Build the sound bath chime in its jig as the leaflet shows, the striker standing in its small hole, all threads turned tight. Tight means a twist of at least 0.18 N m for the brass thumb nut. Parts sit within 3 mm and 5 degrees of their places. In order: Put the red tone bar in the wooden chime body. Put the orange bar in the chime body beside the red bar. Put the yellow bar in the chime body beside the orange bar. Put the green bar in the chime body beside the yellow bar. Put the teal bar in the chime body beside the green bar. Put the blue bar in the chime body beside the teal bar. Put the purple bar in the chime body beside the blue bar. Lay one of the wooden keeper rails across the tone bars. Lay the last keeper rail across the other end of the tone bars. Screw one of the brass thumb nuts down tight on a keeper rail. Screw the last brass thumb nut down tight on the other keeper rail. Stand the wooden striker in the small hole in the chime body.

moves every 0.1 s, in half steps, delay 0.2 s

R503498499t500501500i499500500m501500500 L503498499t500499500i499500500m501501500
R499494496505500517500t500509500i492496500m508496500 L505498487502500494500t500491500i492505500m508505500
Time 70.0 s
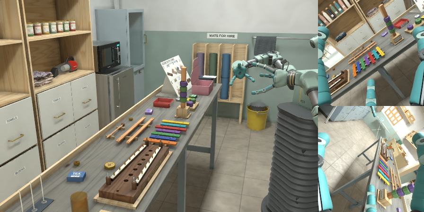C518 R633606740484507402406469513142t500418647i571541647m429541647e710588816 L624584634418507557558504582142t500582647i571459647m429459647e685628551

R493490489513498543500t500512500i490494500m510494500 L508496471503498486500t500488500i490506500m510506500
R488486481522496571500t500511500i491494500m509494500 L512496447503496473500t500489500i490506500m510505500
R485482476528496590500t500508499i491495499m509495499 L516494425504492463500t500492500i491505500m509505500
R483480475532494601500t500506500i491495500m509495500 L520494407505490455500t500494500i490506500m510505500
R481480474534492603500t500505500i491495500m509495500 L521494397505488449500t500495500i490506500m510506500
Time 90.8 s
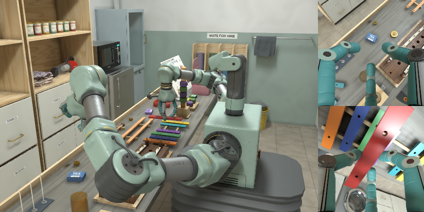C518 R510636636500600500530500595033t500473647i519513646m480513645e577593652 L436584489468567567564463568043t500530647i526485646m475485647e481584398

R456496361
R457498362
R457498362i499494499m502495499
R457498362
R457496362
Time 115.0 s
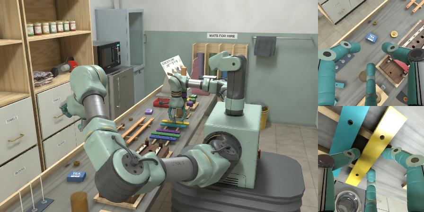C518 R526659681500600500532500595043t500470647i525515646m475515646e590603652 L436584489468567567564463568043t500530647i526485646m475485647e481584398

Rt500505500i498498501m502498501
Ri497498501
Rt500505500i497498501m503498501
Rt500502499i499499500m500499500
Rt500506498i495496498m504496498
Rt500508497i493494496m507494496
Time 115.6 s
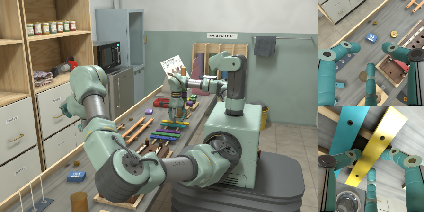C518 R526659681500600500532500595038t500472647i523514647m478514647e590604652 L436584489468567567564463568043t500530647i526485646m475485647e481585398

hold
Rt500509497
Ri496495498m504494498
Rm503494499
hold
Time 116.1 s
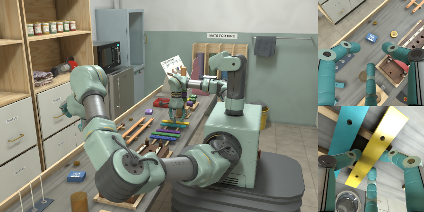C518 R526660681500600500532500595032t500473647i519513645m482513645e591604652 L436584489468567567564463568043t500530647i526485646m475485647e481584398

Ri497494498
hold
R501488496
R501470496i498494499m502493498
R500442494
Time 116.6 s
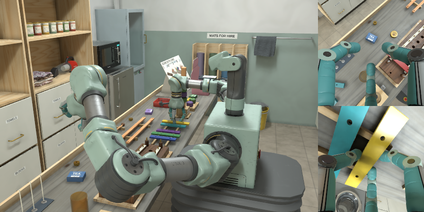C518 R526660681500600500532500595032t500473647i519513645m482513646e591604652 L436584489468567567564463568043t500530647i526485646m475485647e481584398

R499414491
R493394476i495495497m505495497
R486386457
R477400426
R468432398
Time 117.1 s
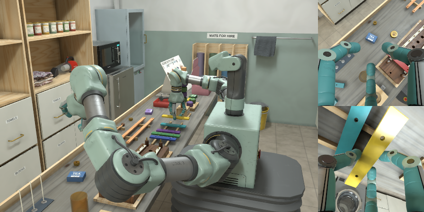C518 R526649680500600500532500595032t500473647i519513646m482512646e590601652 L436584490468567567564463568043t500530647i526485646m475485647e481584398

R461464376
R459484365
R457494362e462484499
R456496359
R456498359
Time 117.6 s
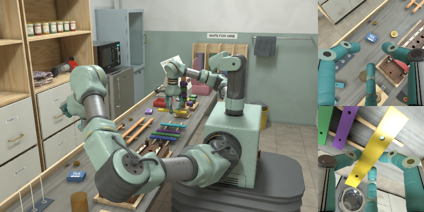C518 R519636661500600500532500595031t500473647i517513645m483513645e586597652 L436584489468567567564463568043t500530647i526485646m475485647e481584398

R456496359
R456498359
R456498359
R456498359
R457498362
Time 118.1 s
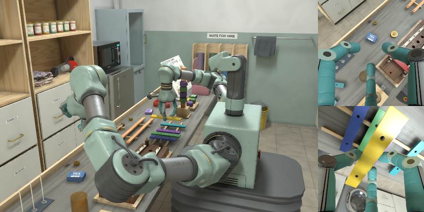C518 R510636633500600501532499595031t500473647i517513645m483513645e575593652 L436584489468567567564463568043t500530647i526485646m475485647e481585398

R457498362
R457498362
R456496361
R456496361
R458498360
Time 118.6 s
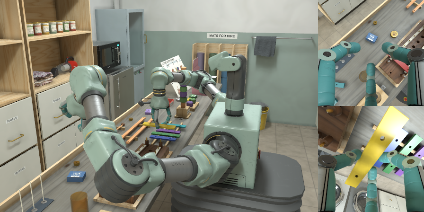C518 R501636608500600501532499595031t500473647i517513645m483513645e555590647 L436584489468567567564463568043t500530647i526485646m475485647e481585398

R458498360
R457498362
R457496362
R457498362
R457498362
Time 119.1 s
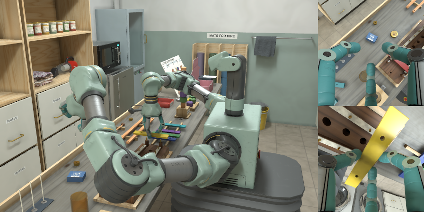C518 R491636577500600501532499595031t500473647i517513645m483513645e529589635 L436584489468567567564463568043t500530647i526485646m475485647e481585398

R457498364
R457498364
R461508376
R469524396
R478538424e454532431
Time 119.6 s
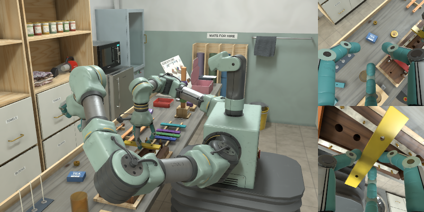C518 R482636549501600500532499595031t500473647i517513645m483513645e508587613 L435584489468567567564463568043t500530647i526485646m475485647e481585398

R487546453e468542457
R494538475
R499524491
hold
hold
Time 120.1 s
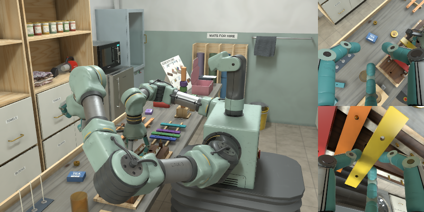C518 R477643534501600500532499595031t500473647i517513645m483513645e499592600 L436584489468567567564463568043t500530647i526485646m475485647e481584398

hold
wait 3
R503498503
R505498504
hold
hold
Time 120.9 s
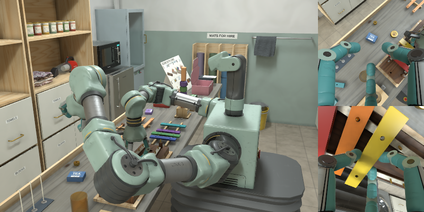C518 R477645533500600500532500595031t500473647i517513645m483513645e499593600 L436584489468567567564463567043t500530647i526485646m475485647e481584398

hold
R503502503496500501500
R503508503493500502500
R505514504490500503500
R505516504
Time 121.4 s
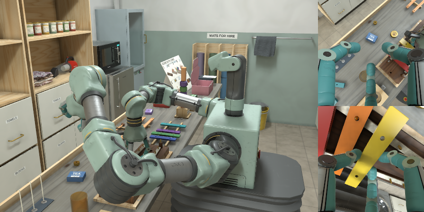C518 R477645534500600499532501595031t500473647i517513645m483513645e499594600 L436584489468567567564463567043t500530647i526485646m475485647e481584398

R504516501496500501500
R502514501
R502514501
R504512501
hold
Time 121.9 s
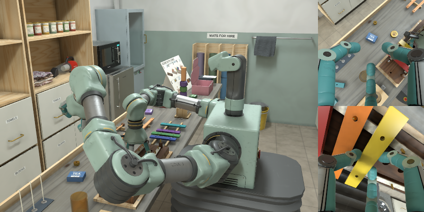C518 R477649534499600495532504595030t500473647i517513644m483513645e499598603 L436584489468567567564463567043t500530647i526485646m475485647e481584398

R504502501
hold
hold
Rt500508497i498496499m502496499
Rt500503499i502499501m497498501
Rt500499500i507501502m493501502
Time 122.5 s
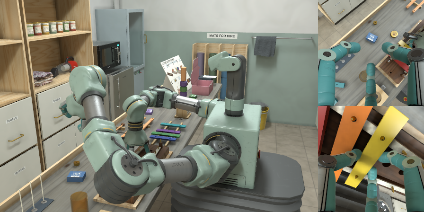C518 R477650534499600495532505595030t500473647i517513644m483513645e499599603 L436584489468567567564463567043t500530647i526485646m475485647e481584398

Rt500497500i509502502m491502502
Ri509502501m491502501
Ri507502501m493502501
Rt500499499i502501500m498501500
hold
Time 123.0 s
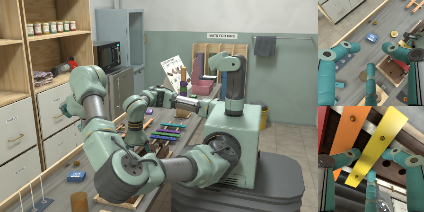C518 R477650534499600495532504595043t500470647i526515647m474515647e499599603 L436584489468567567564463567043t500530647i526485646m475485647e481584398

R504488501t500498500i499500500
R503470503
R505444510t500499500
R509420522t500501500
R519420549
R531440585
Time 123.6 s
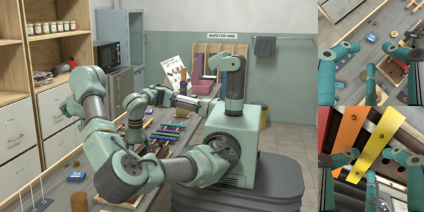C518 R477647534499600495532504595046t500469646i527515647m473516647e500597603 L435584489468567567564463567043t500530647i526485646m475485647e481584398

R542466616e568484596
R546484633502500501500e580500609
R548494640
R548498640
R549498638503500499500
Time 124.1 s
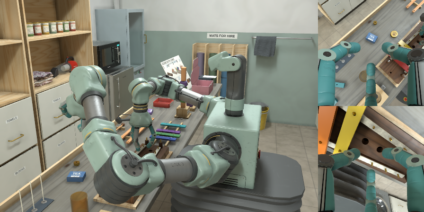C518 R483636551499600495532505595045t500470646i527515647m473516647e510590617 L436584489468567567564463567043t500530647i526485646m475485647e481584398

R551498639
R551498639503500499500
R550500641
R548500640503500499500
R548500640
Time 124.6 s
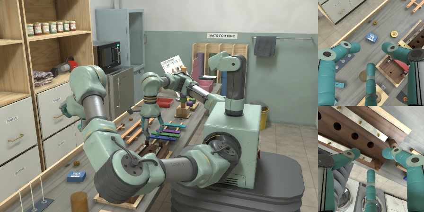C518 R491636576499600496532504595045t500470646i527515647m473516647e532590637 L436584489468567567564463567043t500530647i526485646m475485647e481585398

R549498638504500499500
R549498638
R549498638
R547500637
R544510628
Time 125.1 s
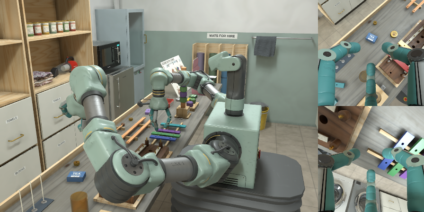C518 R501636607499600498532502595045t500470646i527515647m473516647e557591648 L436584489468567567564463567043t500530647i526485646m475485647e481585398

R538526609503498499500
R529546580
R520562552
R513570530502500501500
R507566515
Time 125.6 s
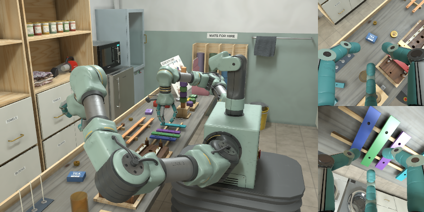C518 R509640631500600499532501595045t500470646i527515647m473516647e575595652 L436584489468567567564463568043t500530647i526485646m475485647e481585398

R504548506
R504526501
R503510499
hold
hold
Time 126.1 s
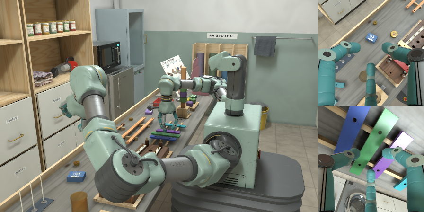C518 R511652635500600499532501595045t500470646i527515647m473516647e579600653 L436584489468567567564463568043t500530647i526485646m475485647e481585398

hold
hold
hold
R501496498
R499496496
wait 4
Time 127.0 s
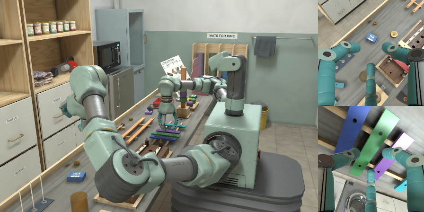C518 R511652635500600499532501595045t500470646i527515647m473516647e579601653 L436584489468567567564463568043t500530647i526485646m475485647e481585398

R502512501
R501524503503500499500
R501532503
R502530501
R503526499
R503522499
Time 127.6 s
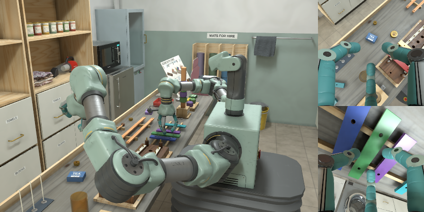C518 R510654635500600500532500595045t500470646i527515647m473516647e578602653 L436584489468567567564463568043t500530647i526485646m475485647e481585398

hold
hold
Rm498500501
Rt500504500i497498500m501498501
Ri497497500m502498501
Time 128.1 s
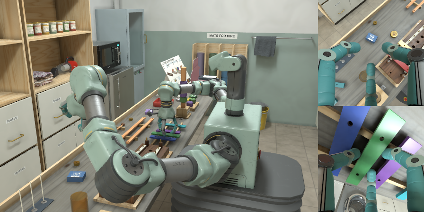C518 R510659635500600501532499595043t500470646i525515646m476515646e578603653 L436584489468567567564463568043t500530647i526485646m475485647e481585398

Rt500504500i497497500m502498501
Rt500499500i497497500m498500501
Rt500503499i497498499m502497499
Rt500507497i494496497m506495497
Ri494496497
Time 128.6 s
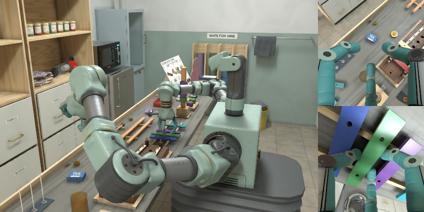C518 R510660635500600501532499595037t500472647i522513647m478514646e578603653 L436584489468567567564463568043t500530647i526485646m475485647e481585398

Rt500507498m505496498
Rt500505499i499497499m502497499
Ri500496500
hold
Rt500506498m501497499
hold
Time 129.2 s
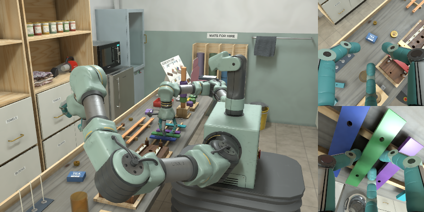C518 R510660635500600500532500595033t500473647i519513645m481513645e579603653 L436584489468567567564463568043t500530647i526485646m475485647e481585398

R501488498
R501470498
R499444496m500496499
R499416491
R495396477
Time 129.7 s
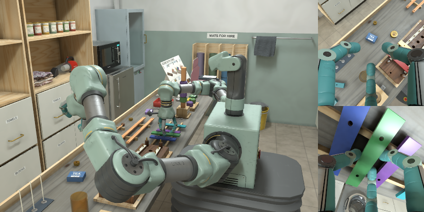C518 R510658635500600500532500595033t500473646i520513646m481513645e578603653 L436584489468567567564463568043t500530647i526485646m475485647e481585398

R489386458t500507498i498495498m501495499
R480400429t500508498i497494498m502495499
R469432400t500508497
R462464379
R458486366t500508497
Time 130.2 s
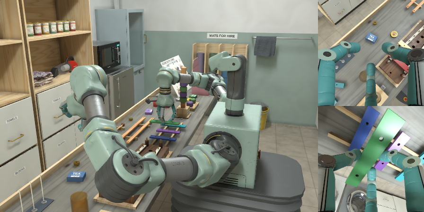C518 R508639628500600500532500595033t500473647i519512645m481512645e574595652 L436584489468567567564463568043t500530647i526485646m475485647e481585398

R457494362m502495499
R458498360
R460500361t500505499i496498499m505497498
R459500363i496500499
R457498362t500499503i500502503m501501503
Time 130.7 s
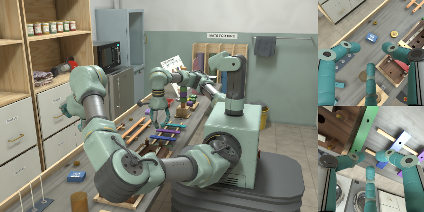C518 R499636602500600501532499595023t500480644i517507644m483508644e554591647 L436584489468567567564463568043t500530647i526485646m475485647e481585398

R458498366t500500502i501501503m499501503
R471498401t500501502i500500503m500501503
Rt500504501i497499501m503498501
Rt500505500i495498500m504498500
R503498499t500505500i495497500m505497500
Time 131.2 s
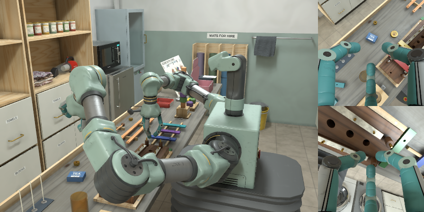C518 R491636576501600501532499595021t500481647i516509647m485509647e529589635 L435585489468567567564463568043t500530647i526485646m475485647e481584398

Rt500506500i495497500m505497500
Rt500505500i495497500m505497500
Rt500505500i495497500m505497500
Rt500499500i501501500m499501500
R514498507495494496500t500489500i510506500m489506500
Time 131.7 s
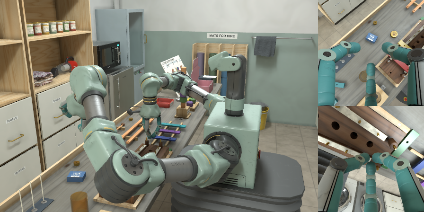C518 R491636575500600501532499595005t500489647i509505647m491505647e527589634 L436584489468567567564463568043t500530647i526485646m475485647e481585398

R531498515489488494500t500480499i518511499m482511499
R550498526481478489500t500483500
R563498533475472487500
R571498538471468486500
R574498537469466485500i502501500
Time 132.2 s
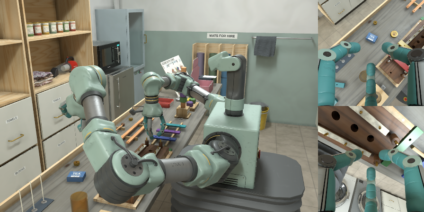C518 R495636577504600495525504597038t500472647i523514646m477514646e531591636 L436584489468567567564463567043t500530647i526485646m475485647e481585398

R576498537467466486500
R576498537466466488500
R576500537465468490500
R576504537465468490500
R572518536467470491500
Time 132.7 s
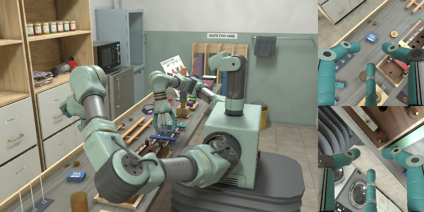C518 R510636584517595475503525597044t500470647i526515646m474515646e547597646 L436584489468567567564463567043t500530647i526485646m475485647e481585398

R565534533468474493500
R551554524476480496500
R535568516
R521574507494494498500
R511572504
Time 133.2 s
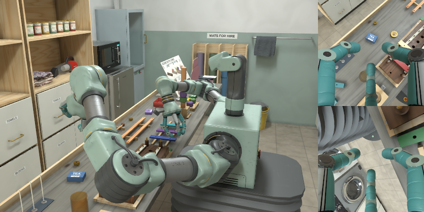C518 R523642590527587460488545589044t500470647i526515646m474515646e564604651 L436584489468567567564463568043t500530647i526485646m475485647e481585398

R506562500
R504546499
R504536501
R502528501
R495522502
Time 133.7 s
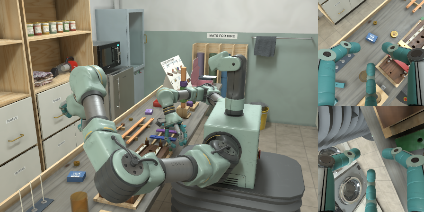C518 R525655591529587459487546588044t500470647i526515646m474515646e568610652 L436584489468567567564463568043t500530647i526485646m475485647e481585398

R485516505
R474508508
R466504511
R460500511
R459500513
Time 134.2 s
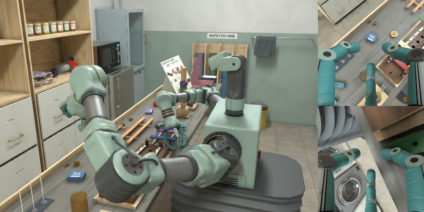C518 R523659592529587459487546588042t500470647i524513646m474515646e567612652 L436584489468567567564463568043t500530647i526485646m475485647e481585398

R461498514i504503502
R464498513
R476490508i505504502
R488478504i505504502
R497462501i505504502
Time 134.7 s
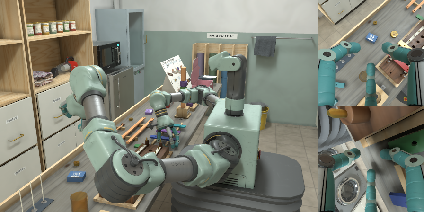C518 R515659595529587459487546588042t500470647i524513646m474515646e561611651 L436584489468567567564463568043t500530647i526485646m475485647e481585398

R498448499i501501500
R483448505508506503500i498499499
R464458511516514503500
R445474519526522505500
R431488522532526507500
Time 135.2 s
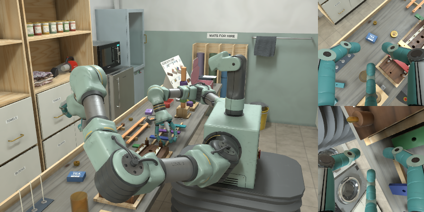C518 R513652595528587459487545588045t500470647i528516647m474515646e559608651 L436584489468567567564463568043t500530647i526485646m475485647e481585398

R424494524533530508500
R421498525535532510500
R421498525534534512500
R421500525533534514500
R423500526533532516500
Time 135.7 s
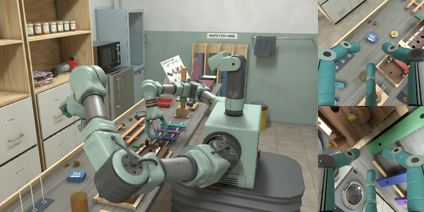C518 R498650601517595475504524597044t500470647i526515647m474515646e550604648 L436584489468567567564463568043t500530647i526485646m475485647e481585398

R423502526531532515500
R430502524528530516500
R440504521524526515500
R457512514518520510500
R476518508510512508500
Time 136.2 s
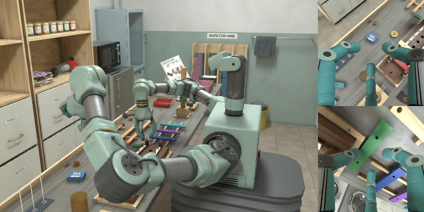C518 R482651606504600494525505597044t500470647i526515647m474515646e541601644 L436584489468567567564463568043t500530647i526485646m475485647e481585398

R490518503
R497510501
hold
R502498501500500500500
hold
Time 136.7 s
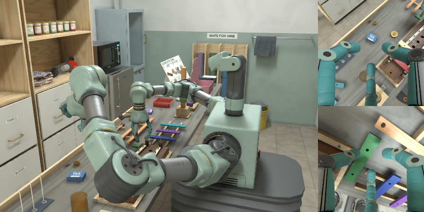C518 R477654608500600500531500595044t500470647i526515647m474515646e538601643 L436584489468567567564463568043t500530647i526485646m475485647e481585398

hold
R505514498
R506528496
R508536494
R506530496
R504524499
R503520499
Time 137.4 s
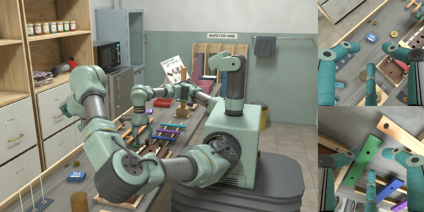C518 R477658608500600500531500595044t500470647i526515647m474515646e538604643 L436584489468567567564463568043t500530647i526485646m475485647e481585398

R502516501
R502514501
R502510501
hold
hold
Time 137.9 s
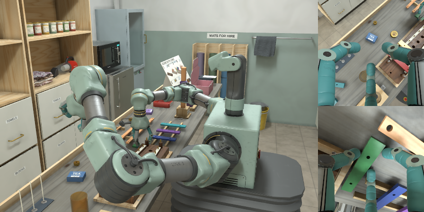C518 R477662607500600500531500595044t500470647i526515647m474515646e539606643 L436584489468567567564463568043t500530647i526485646m475485647e481585398

Rt500505500i497498500m503498500
Ri496497500
Rt500506500m504498500
Rt500501499i496497500m504497500
Ri496497500m504497500
Ri495497500m504497500
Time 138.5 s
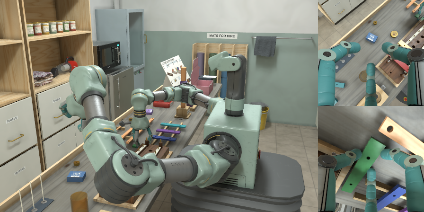C518 R477662607500600500531501595038t500473647i523514647m477514647e539607643 L436584489468567567564463568043t500530647i526485646m475485647e481585398

Ri495497500m504497500
Rt500501500i495497500m505497500
Ri495497500m505497500
Ri494497500m505497500
Ri494496499m505496499
Ri494496499m506496499
Rt500502499i499499499m506496499
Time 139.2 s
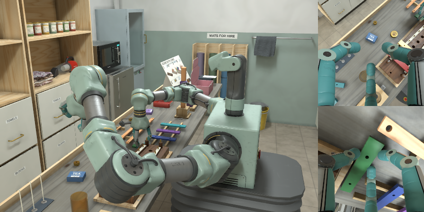C518 R477662608500600500531500595033t500470647i519511648m482511647e539606643 L436584489468567567564463567043t500530647i526485646m475485647e481585398

hold
Rm505496499
Rt500502499m505495499
hold
Rm505495500
Rt500502500
Rm505495499
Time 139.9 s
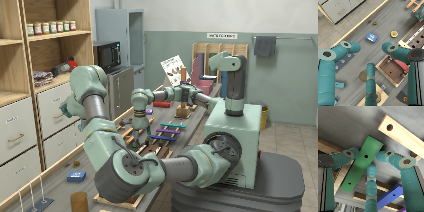C518 R478662608500600500531500595028t500468647i516510647m487509647e539606643 L436584489468567567564463567043t500530647i526485646m475485647e481585398

Rm506494499
Rt500502499m506494499
Rm506494499
Rt500508497i494496497m507494495
Rt500517495i484491492m516489488
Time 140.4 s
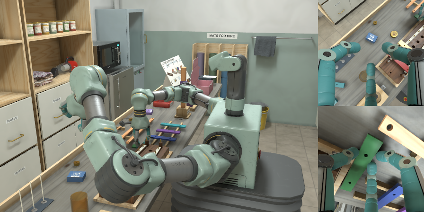C518 R478662607500600500531500595027t500467648i516510647m491507648e538606643 L436584489468567567564463567043t500530647i526485646m475485647e481585398

Rt500525491i477486485m524484480
Rt500525490i479488485m522483480
Rm520483482
Ri482488486
hold
